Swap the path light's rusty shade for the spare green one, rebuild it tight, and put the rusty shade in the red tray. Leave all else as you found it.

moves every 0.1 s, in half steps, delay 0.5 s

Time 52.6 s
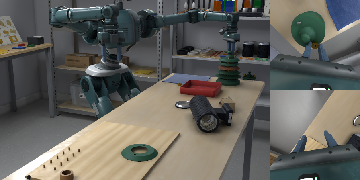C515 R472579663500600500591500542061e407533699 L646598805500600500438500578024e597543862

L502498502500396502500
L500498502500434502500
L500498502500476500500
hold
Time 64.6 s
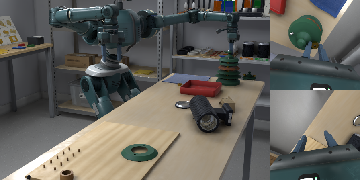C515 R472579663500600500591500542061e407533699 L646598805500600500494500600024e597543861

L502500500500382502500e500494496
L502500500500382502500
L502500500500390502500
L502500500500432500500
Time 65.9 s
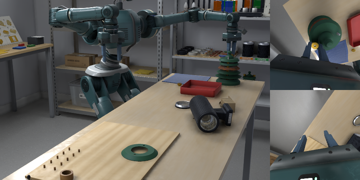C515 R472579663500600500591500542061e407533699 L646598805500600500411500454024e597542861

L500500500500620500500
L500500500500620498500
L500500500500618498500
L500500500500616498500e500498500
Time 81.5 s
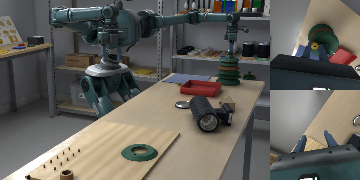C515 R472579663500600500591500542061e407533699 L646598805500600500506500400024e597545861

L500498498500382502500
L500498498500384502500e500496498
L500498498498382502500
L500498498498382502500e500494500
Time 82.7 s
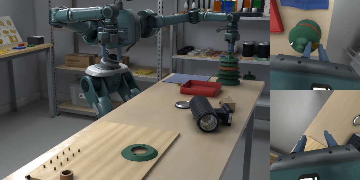C515 R472579663500600500591500542061e407533699 L646598805500600500528500596024e597543861

L502494500500384500500
L502500502500382500500
L500500502500382500500e500494500
L500498500500384500500
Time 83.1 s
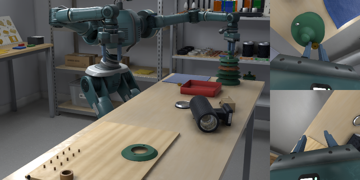C515 R472579663500600500591500542061e407533699 L646598805500600500441500581024e597543861

L500498500500390502500
L500500500500432502500
L500500500500476500500
hold
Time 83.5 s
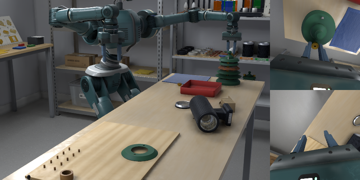C515 R472579663500600500591500542061e407533699 L646597805500600500401500517024e597542861

hold
L500490500
L500480500
L500470500
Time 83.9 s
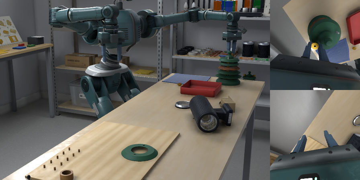C515 R472579663500600500591500542061e407533699 L646597805500600500411500454024e597542861

L496462500500502500500e498480496
L478456491500514500500
L455456481500526500500
L428472470500532500500
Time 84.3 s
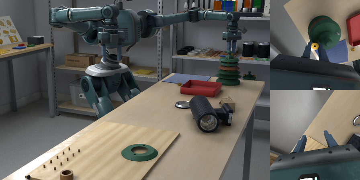C515 R472579663500600500591500542061e407533699 L646595805500600500411500454024e597541861

L408492463500534500500
L402502460502534500500
L400500458500534502500e498490498
L398502458500534502500e499484490
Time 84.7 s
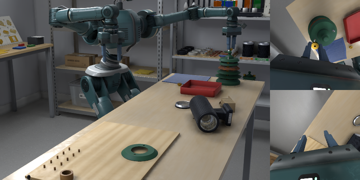C515 R472579663500600500591500542061e407533699 L643587803500600500408500461024e596538862

L398500458500534502500e497474482
L400500458500532502500e493458476
L400500458500532500500e490448467
L400502458500532500500e488448459
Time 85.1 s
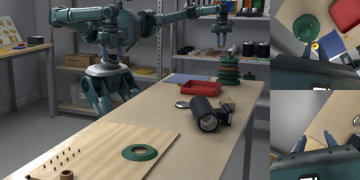C515 R472579663500600500591500542061e407533699 L623585795501600500401501486024e595537864

L400502458500534502500e489454453
L400508458500536502500e491468445
L404518460500538502500e494482438
L410538463500542502500
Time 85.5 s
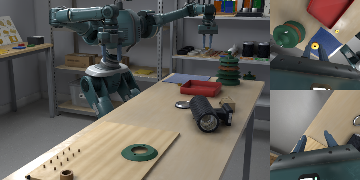C515 R472578663500600500591500542061e407533699 L601585785501600500401501511024e594528858

L420556465500544500500
L441576475500544500500
L459594482500544502500
L477602489498540502500e509542456
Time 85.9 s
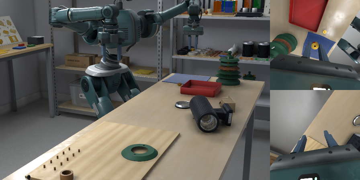C515 R472579663500600500591500542061e407533699 L576587775501600500409501541024e592521846

L490604495498536500500e508544464
L498604498498532500500e508552466
L500604500498530500500e508554470
L500592500500524500500e505550474
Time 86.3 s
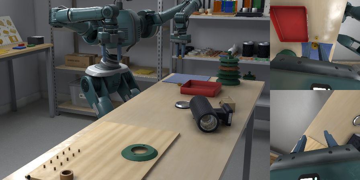C515 R472579663500600500591500542061e407533699 L563600769501600501425500566024e593525832

L500572500500514500500e501540478
L502546500e503532490
L500526500e506526502
hold
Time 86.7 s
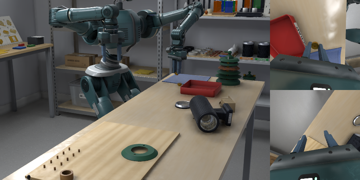C515 R472578663500600500591499542061e407533699 L561624768500600500446500584024e594536824

L502510500
hold
hold
L502508500500500500518
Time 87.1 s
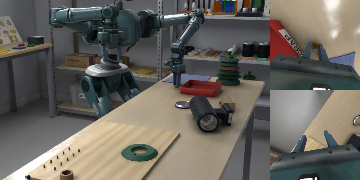C515 R472578663500600500591499542061e407533699 L561638768500600500454500589024e595544822

hold
L500500498
L500490500
L500474500
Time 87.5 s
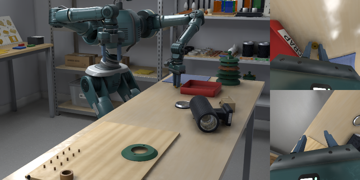C515 R472579663500600500591499542061e407533699 L561638768500600500454500589024e595544822

L500456500
L500430500500506500500
L500408500500512500500e496448526
L500398502500516500500e492442528
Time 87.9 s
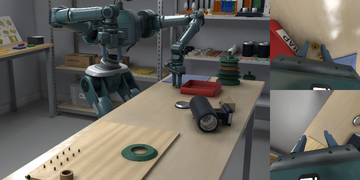C515 R472579663500600500591500542061e407533699 L561638768500600500455500589042e595544822

L502396502500520500500
L508400502500520500500
L518400505500522500500
L535406512502524500500
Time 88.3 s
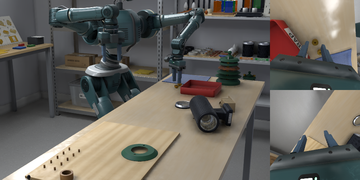C515 R472579663500600500591500542061e407533699 L561626768500600500457501590042e595536826

L553418517502526500500
L571438522500526500500e501492554
L587456527500526500500e503502556
L594476530500524500500e505514552
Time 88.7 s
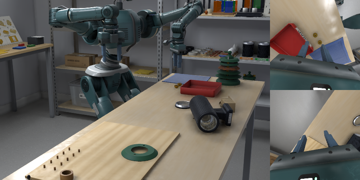C515 R472579663500600500591499542061e407533699 L563600769500600499473501596042e594527834

L598490532500522498500
L598496532500520498500
L600498532500520498500
L600500532500520498500
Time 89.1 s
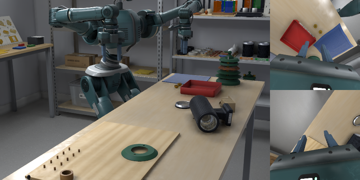C515 R472579663500600500591499542061e407533699 L578585774500600499493501600042e594525846

L598500532500520500500e501514518
L600500532500520500500e499506510
L596500530500520498500
L598500530500520498500
